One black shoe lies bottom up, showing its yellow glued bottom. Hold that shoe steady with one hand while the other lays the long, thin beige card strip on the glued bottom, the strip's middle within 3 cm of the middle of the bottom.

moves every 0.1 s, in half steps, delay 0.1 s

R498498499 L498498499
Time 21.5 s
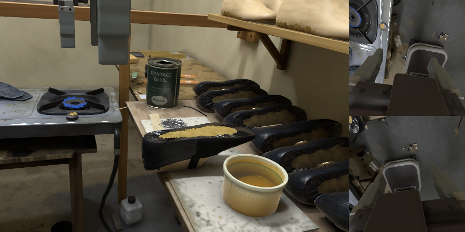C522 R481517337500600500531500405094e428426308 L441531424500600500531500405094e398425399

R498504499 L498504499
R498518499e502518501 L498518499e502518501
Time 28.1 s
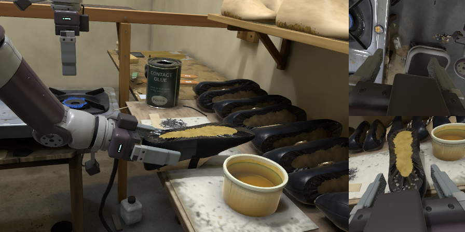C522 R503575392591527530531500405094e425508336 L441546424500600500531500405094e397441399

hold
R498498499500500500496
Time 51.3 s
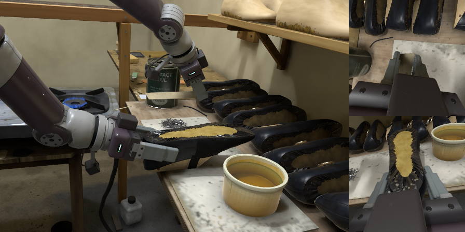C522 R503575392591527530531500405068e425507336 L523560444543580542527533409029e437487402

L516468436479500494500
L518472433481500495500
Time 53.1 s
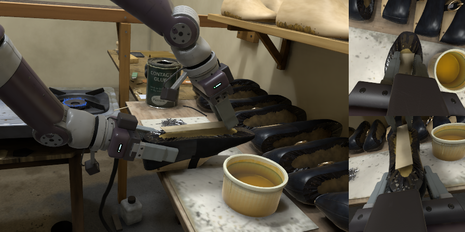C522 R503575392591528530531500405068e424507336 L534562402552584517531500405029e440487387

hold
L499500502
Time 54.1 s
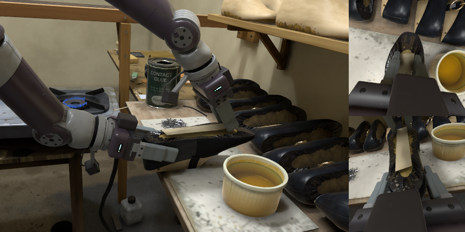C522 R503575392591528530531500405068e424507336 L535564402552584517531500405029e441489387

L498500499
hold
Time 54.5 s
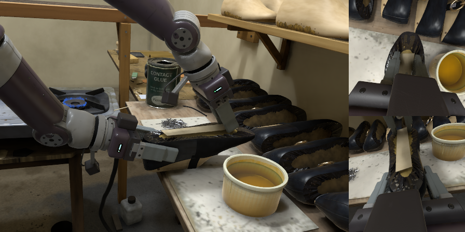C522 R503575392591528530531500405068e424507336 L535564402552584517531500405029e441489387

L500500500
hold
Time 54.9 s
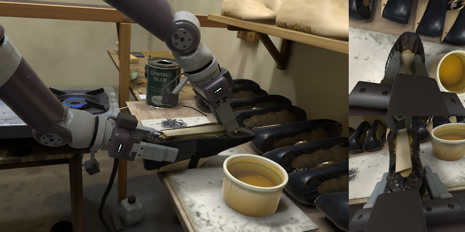C522 R503575392591528530531500405068e425507336 L535565403552584517531500405029e441489387

L498502499
hold
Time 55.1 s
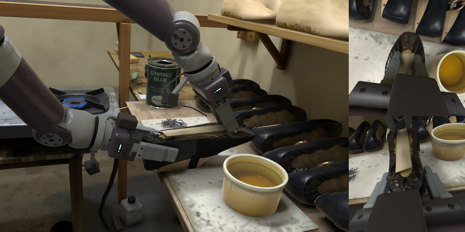C522 R503575392591528530531500405068e425507336 L535565403552584517531500405029e441489387

L498498499
hold
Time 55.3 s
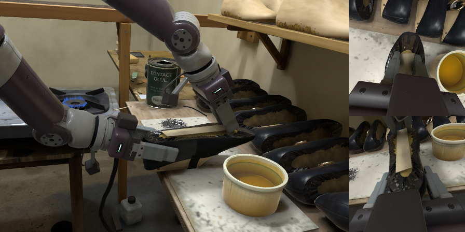C522 R503575392591528530531500405068e425507336 L535565403552584517531500405029e441489387

hold
hold
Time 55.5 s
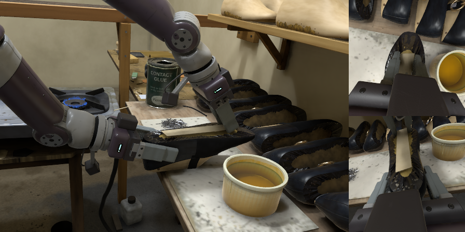C522 R503575392591527530531500405068e425507336 L535565402552584517531500405029e441489387

hold
hold
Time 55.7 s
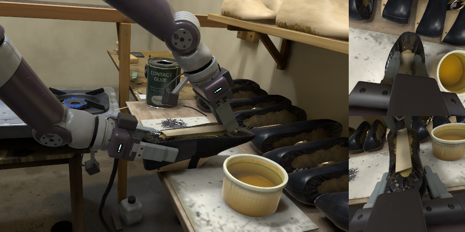C522 R503575392591527530531500405068e425507336 L535565402552584517531500405029e441489387

L498498499500500500515
hold
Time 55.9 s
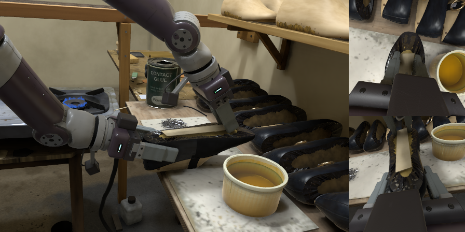C522 R503575392591527530531500405068e425507336 L535565402552584517531500405029e441489387

hold
hold
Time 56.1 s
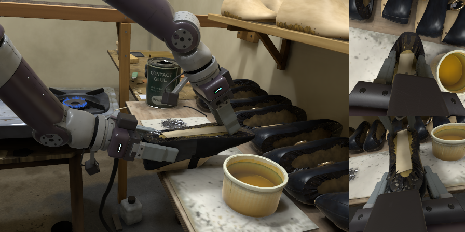C522 R503575392591528530531500405068e424507336 L535565402552584517531500405044e441489387

hold
hold
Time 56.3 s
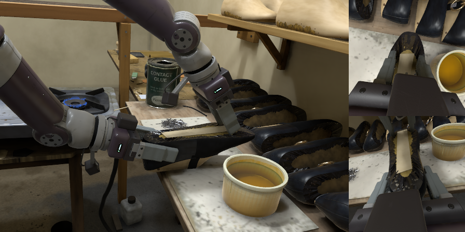C522 R503575392591528530531500405068e424507336 L535565402552584517531500405044e441489387

hold
hold
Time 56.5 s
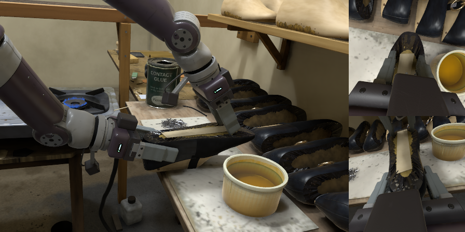C522 R503575392591528530531500405068e424507336 L535565402552584517531500405044e441489387

L498494499
L498488499500500500503
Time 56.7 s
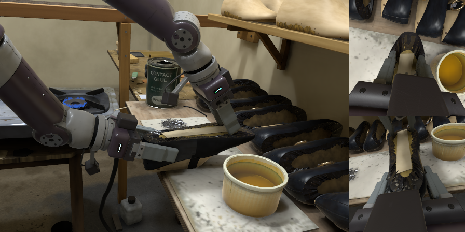C522 R503575392591528530531500405068e424507336 L535565402552584517531500405044e441489387

L496474499
L490464500500500500504
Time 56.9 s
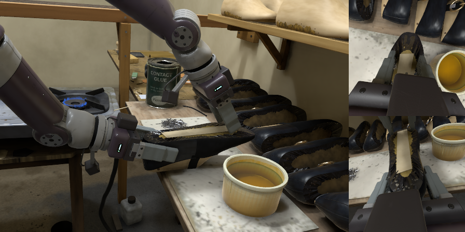C522 R503575392591528530531500405068e424507336 L535563402552584517530500405047e441489387

L488458503
L485458506500500500503
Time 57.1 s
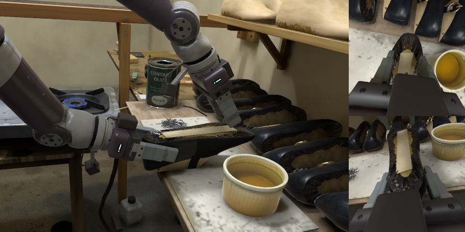C522 R503575392591528530531500405068e424507336 L534559402552584517530500405050e440486387

L480458509
L476460511500500500503
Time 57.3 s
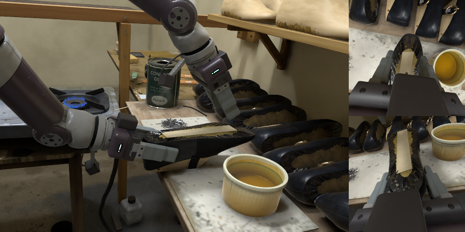C522 R503575392591528530531500405068e425507336 L532554404553583516530500405053e437479388

L473466512
L476474511
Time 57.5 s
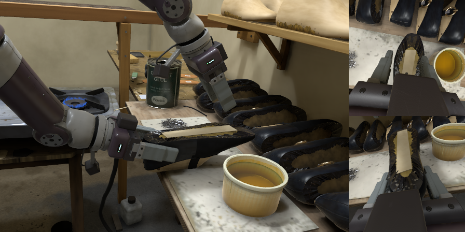C522 R503575392591528530531500405068e425507336 L530551405553583516530500405056e436477388

L484484508
hold
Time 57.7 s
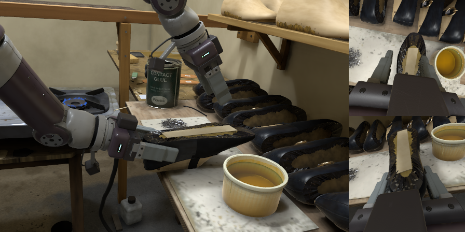C522 R503575392591528530531500405068e425507336 L527549406553583516530500405056e434472389

hold
hold
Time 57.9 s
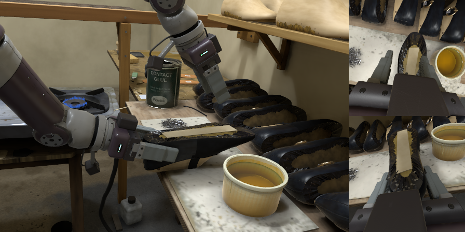C522 R503575392591528530531500405068e425507336 L527549406552584516530500405056e434472389

R498498499500500500526 L489492504502498501504
L478488511500498503507
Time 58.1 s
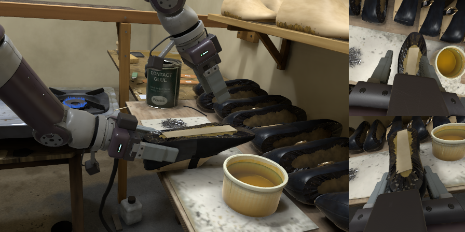C522 R503575392591528530531500405069e425507336 L527549406552584517531500405058e434472389

L468482518499500504500
L461478520498500506503
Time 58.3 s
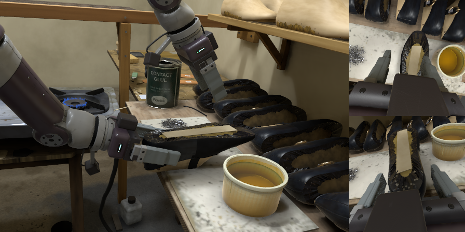C522 R503575392591528530531500405094e425507336 L524547408551584517531500405063e432470389

L453478521497500507500
L444480525498500509504
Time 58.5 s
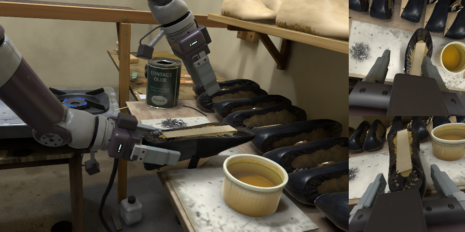C522 R503575392591528530531500405094e425507336 L519544411549586516531500405066e428465391

L438480527498500509500
L435478527497500510503
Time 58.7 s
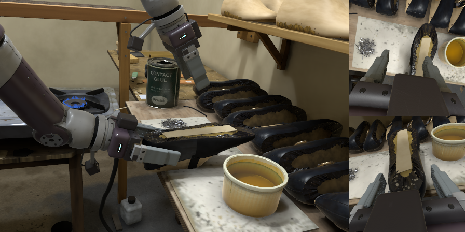C522 R503575392591528530531500405094e425507336 L514543413547587515531500405070e427463392

R490494497 L430482526496500512500
R479492494 L426484528496498512504
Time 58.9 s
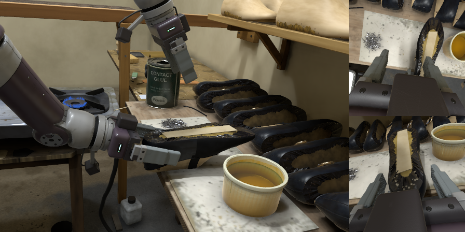C522 R503575392591528530531500405094e425507336 L507541416544589514531500405073e423459393

R469488488 L423486526498498512500
R463486486 L420486523497500513503
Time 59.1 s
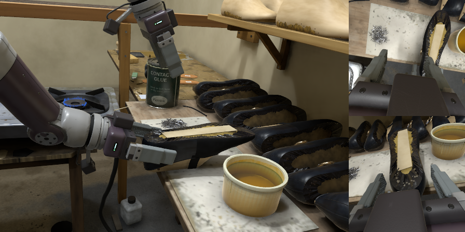C522 R500574391591528530531500405094e423506336 L499540419541590513531500405077e418455395

R458482482500500503500e479466494 L419490525497500513500e478484505
R455480479499500504500 L419492525496500512504
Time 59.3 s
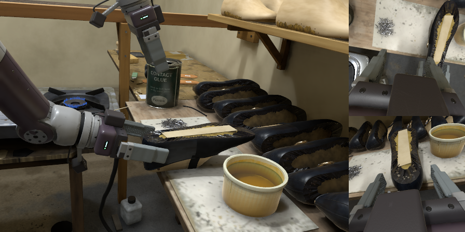C522 R495572389591528530531501405094e420502334 L489538422536593512531500405080e411450396

R453480478497500507500e481450498 L418494522496500512500e475488506
R452480477495502509500e482444501 L423494520497500510503e481494505
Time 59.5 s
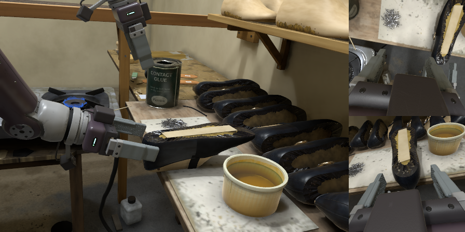C522 R491570388591530530531501405094e419499334 L483538424533594511531500405084e409449396

R453478475496502512500 L429498518497500510500
R456478475496500512500 L432500515498500509503
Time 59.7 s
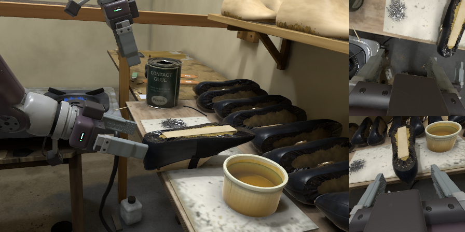C522 R486568385589534529531500405094e417493334 L475538427530595510531500405087e405447397

R464480474496500515500 L438502510498500509500
R473480476496502515500 L445502508498500509504
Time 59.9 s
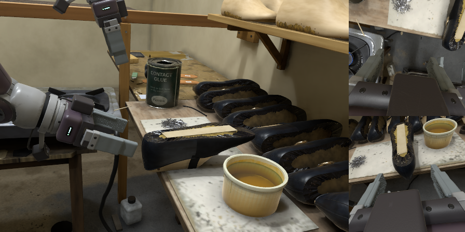C522 R482566383588538529532500405094e414488331 L468538428527596509531500405090e401445397

R481486482494502513500 L457502506499498507500
R489490488495502509500 L466500504501498506500
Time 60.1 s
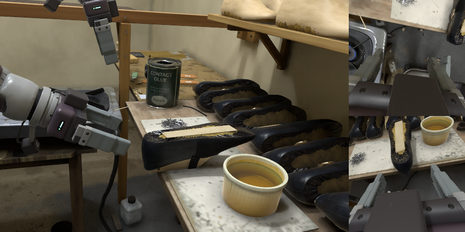C522 R479564381586543528531501405094e413484329 L463538429525597508531500405094e398444398

R493494492498500506500 L479500501499500504500
hold
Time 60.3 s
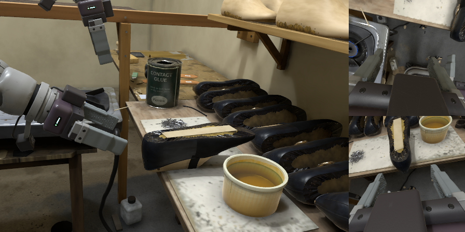C522 R478564380584546527531500405094e412481328 L460538430523597508531500405094e397443397

hold
Re506492518 Le503494502
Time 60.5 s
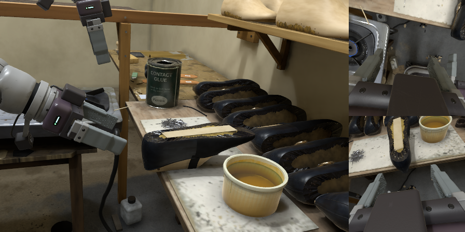C522 R478564379584547528531500405094e412480327 L459539430523597508531500405094e396443398

Re506492518
hold
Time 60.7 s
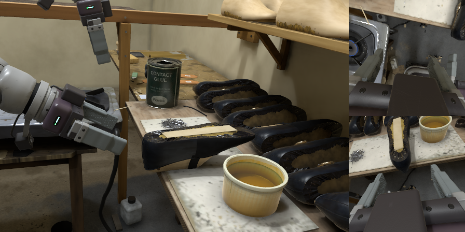C522 R478564380584547527531500405094e412480328 L459538430523597508531500405094e397443398

hold
hold
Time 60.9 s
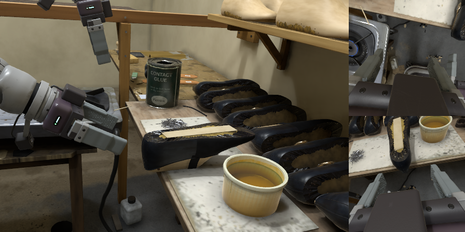C522 R478564380584547527531500405094e413479329 L459539430523597508531500405094e397442398

hold
hold
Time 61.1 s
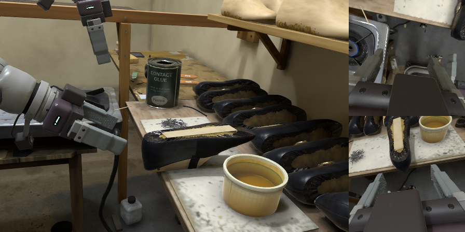C522 R478564380584547527531500405094e413479329 L459538430523597508531500405094e397442398

hold
hold
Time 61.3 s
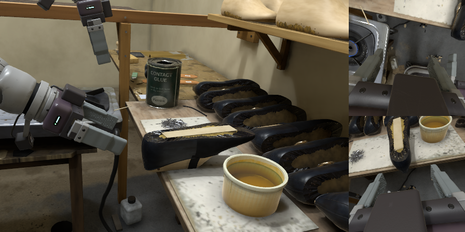C522 R478564380584547527531500405094e413479329 L459539430522597508531500405094e397442398

hold
hold
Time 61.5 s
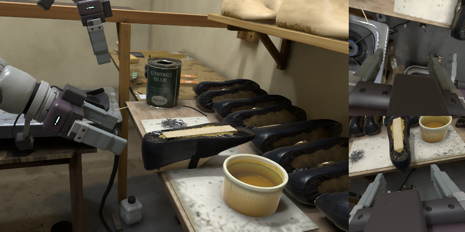C522 R478564380584547527531500405094e413479329 L459539430523597508531500405094e397442398

hold
hold
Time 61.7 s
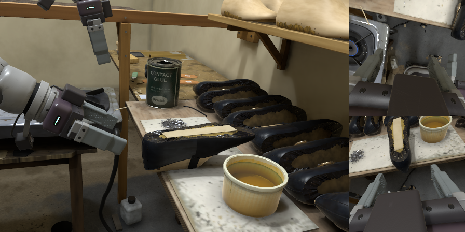C522 R478564380584547527531500405094e413479329 L459539430523597508531500405094e397442398

hold
hold
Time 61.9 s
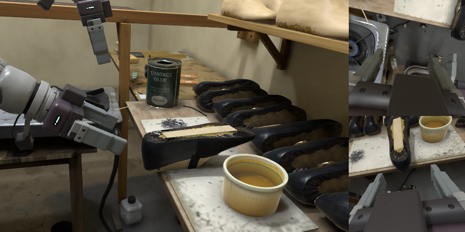C522 R478564380584547527531500405094e413479329 L459539430523597508531500405094e397442398

hold
hold
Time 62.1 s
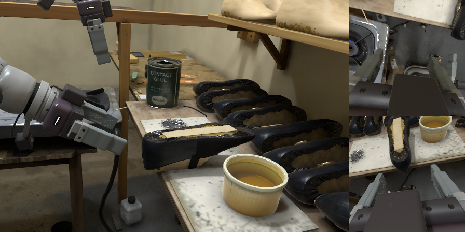C522 R478564380584547527531500405094e413479329 L459539430523597508531500405094e397442398

done
